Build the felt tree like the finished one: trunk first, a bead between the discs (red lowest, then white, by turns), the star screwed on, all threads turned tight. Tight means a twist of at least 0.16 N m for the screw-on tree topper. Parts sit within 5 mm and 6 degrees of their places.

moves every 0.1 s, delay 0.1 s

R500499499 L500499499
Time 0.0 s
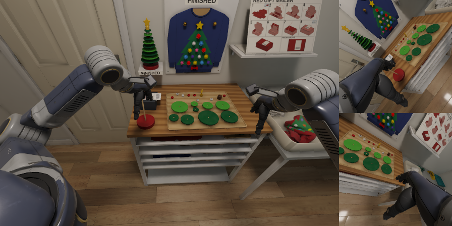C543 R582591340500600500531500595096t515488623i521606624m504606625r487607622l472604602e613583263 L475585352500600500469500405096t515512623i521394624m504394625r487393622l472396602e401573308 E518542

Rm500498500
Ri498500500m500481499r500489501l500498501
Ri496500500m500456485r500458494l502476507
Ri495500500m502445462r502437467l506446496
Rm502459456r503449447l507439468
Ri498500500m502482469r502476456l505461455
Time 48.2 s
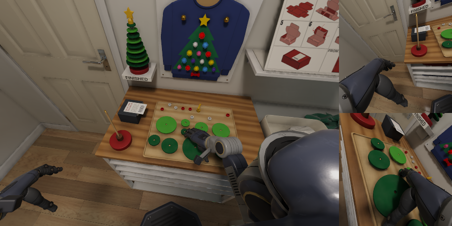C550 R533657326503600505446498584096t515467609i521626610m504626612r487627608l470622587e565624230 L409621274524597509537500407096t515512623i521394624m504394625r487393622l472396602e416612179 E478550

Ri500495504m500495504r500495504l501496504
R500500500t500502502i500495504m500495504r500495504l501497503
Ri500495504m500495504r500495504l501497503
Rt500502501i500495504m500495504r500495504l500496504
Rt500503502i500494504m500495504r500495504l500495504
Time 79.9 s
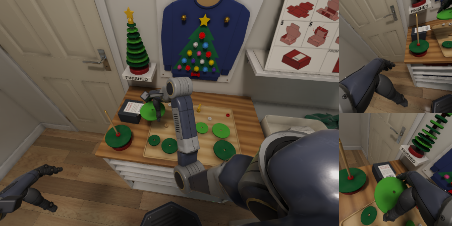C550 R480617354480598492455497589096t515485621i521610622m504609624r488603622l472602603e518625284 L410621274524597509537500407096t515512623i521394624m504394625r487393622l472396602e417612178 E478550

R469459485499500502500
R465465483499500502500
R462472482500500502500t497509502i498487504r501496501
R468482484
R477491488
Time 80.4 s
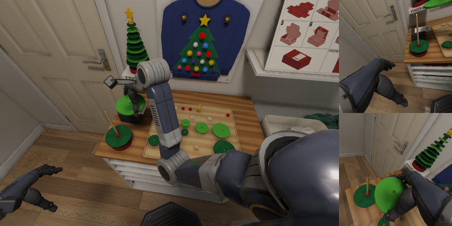C550 R460598345476597492455496589096t514485621i521609623m504609624r488603622l472602603e505615289 L410621274524597509537500407096t515512623i521394624m504394625r487393622l472396602e417612178 E478550

R488496494
R498499498i498489503
hold
hold
hold
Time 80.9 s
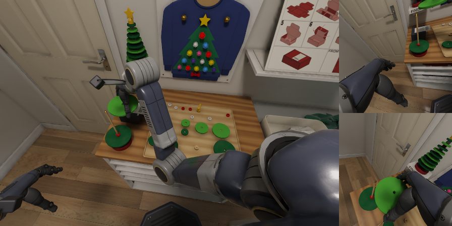C550 R455597342476597492455496589096t514484621i521609623m504608624r488602622l472602603e502613288 L410621274524597509537500407096t515512623i521394624m504394625r487393622l472396602e417612178 E478550

R490500497
R479500494t500511502
R476500492
R476500493
R476500493
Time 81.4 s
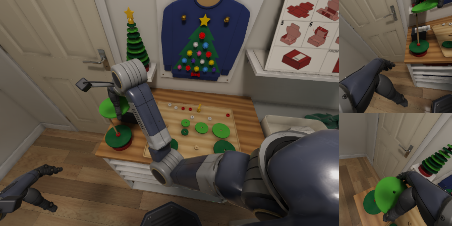C550 R446597340476597492455497589096t515485621i521610622m504609624r488603622l472602603e500612287 L410621274524597509537500407096t515512623i521394624m504394625r487393622l472396602e417612178 E478550

R478501493t497509502
R486502495
R494503498
R499507499
R501510499
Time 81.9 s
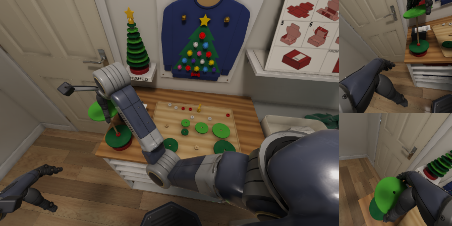C550 R438599338476597492455496589096t514484621i521609623m504608624r488602622l472602603e498611285 L410621274524597509537500407096t515512623i521394624m504394625r487393622l472396602e417612178 E478550

R502510499
R501507499
R501503500
hold
hold
R501503500
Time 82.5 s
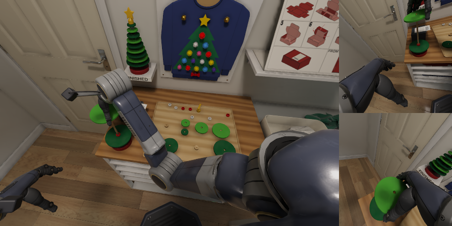C550 R437602338476597492455496589096t514484621i521609623m504608624r488602622l472602603e499613284 L410621274524597509537500407096t515512623i521394624m504394625r487393622l472396602e417612178 E478550

R502504499
R502504499
hold
hold
R501499500
R501496500
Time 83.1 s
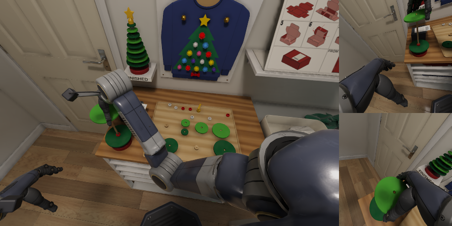C550 R437603338476597492455496589096t515484621i521609622m504608624r488602622l472602603e499613284 L410621274524597509537500407096t515512623i521394624m504394625r487393622l472396602e417612179 E478550

R501496500
hold
R502501499
R502504499
hold
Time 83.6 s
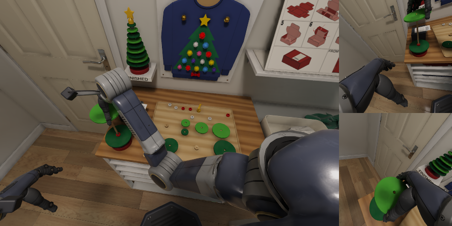C550 R438602338476597492455496589096t514484621i521609623m504608624r488602622l472602603e499613285 L410621274524597509537500407096t515512623i521394624m504394625r487393622l472396602e417612178 E478550

hold
hold
R501511499
R501524499
R501535500
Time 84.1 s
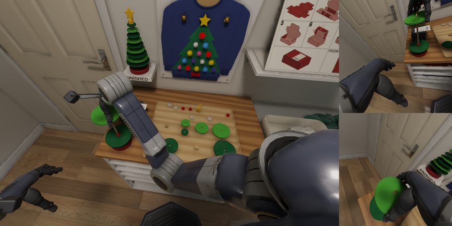C550 R438607338476597492455496589096t514484621i521609623m504608624r488602622l472602603e500614284 L410621274524597509537500407096t515512623i521394624m504394625r487393622l472396602e417612178 E478550

R501542500
R501546500t500510502i499488504m502493501r500497501
R501546500e519516485
R501544499
R501541499
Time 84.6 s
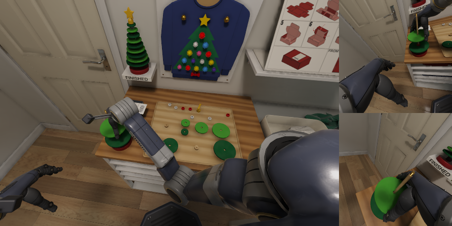C550 R437633338476597492455497589096t515485621i521609623m504608624r488602622l472602603e513625275 L410621274524597509537500407096t515512623i521394624m504394625r487393622l472396602e416612179 E478550

R501531500
R501520500
R501509499
hold
hold
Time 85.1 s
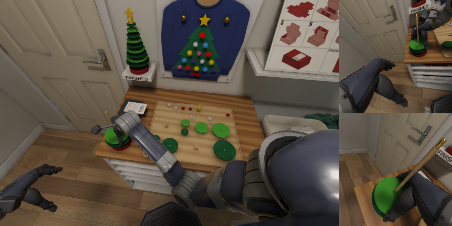C550 R438643338476597492455496589096t515485621i521609623m504608624r488602622l472602603e517627273 L410621274524597509537500407096t515512623i521394624m504394625r487393622l472396602e417612178 E478550

R501499500t499507502i499491503m501495501r501498500
Rt500502500i500497501m500498500r500499500
Rt500499500i500501500m500501500r500501500l500501499
Rt500499499i500502499m500503499r500503500l500502498
Rt500498498i500503498m500504498r500504500l500504498
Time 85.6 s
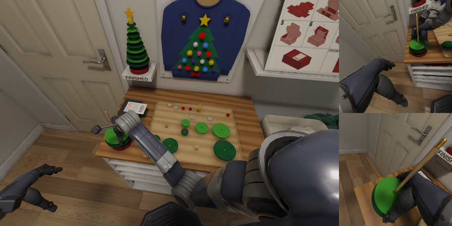C550 R438643338476597492455496589096t515482620i521610622m504609624r488603622l472602603e517627273 L410621274524597509537500407096t515512623i521394624m504394625r487393622l472396602e417612178 E478550

Rt500497498i500504497m500505497r500505499l500505497
Rt500491495i500511492m500511492r500512493l500511492
Rt499492495i500509493r500511493l500508494
Rt502494496m500506495
Rt500498498i500502499r500507495l499504496
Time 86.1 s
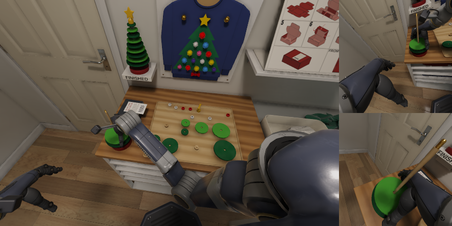C550 R438643338476597492455496589096t515474615i521620615m504621616r488616616l473612596e517627273 L410621274524597509537500407096t515512623i521394624m504394625r487393622l472396602e417612178 E478550

Rl499505496
hold
R501499499i500499500
R501497499
R501495499
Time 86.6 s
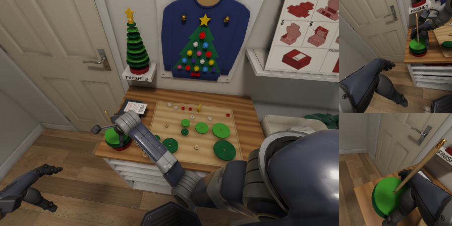C550 R438643338476597492455496589096t515473614i521621615m504621616r487622612l472617593e517627273 L410621274524597509537500407096t515512623i521394624m504394625r487393622l472396602e417612178 E478550

R501490500
R501485500
R502482499
R502482499
R501488500
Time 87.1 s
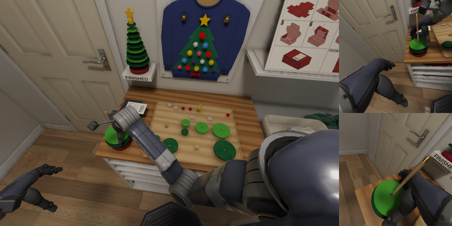C550 R438636338476597492455496589096t515473614i521621614m504621616r487622612l472617593e515626275 L410621274524597509537500407096t515512623i521394624m504394625r487393622l472396602e417612178 E478550

R501496500
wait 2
Ri499499501m500499501
Rt500503503i498496504m500488503r500491504l500499500
Rt502508506i496491507m500446494r500459505l501480512
Rt501512508i495487508m501430473r501426480l504442508
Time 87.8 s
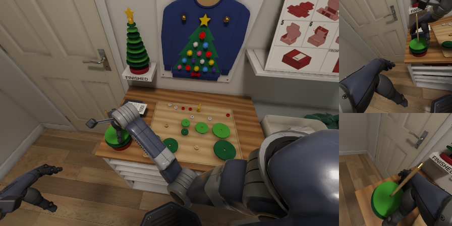C550 R438634338476597492455496589096t515473615i520620616m504618617r488620613l472616593e514625275 L410621274524597509537500407096t515512623i521394624m504394625r487393622l472396602e417612178 E478550

Rt502512506i496488505m502443460r502432455l507428479
Rt501508504i498493503r501463456l505447455
Rt499504502r501491472l502481458
Rm501498493r501499493l500498483
Rm501499495r501500498
